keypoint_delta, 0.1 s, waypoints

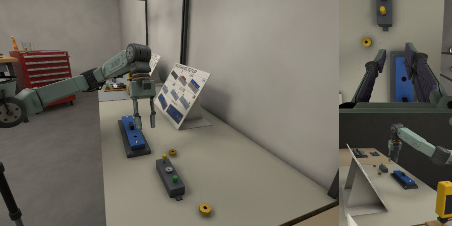R -77 279 592, 12 93 -36, -94 -1 -35, 36. Camera 1206, 1 37 93, 100 -2 0

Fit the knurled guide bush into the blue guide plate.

R561501390482514552482515552
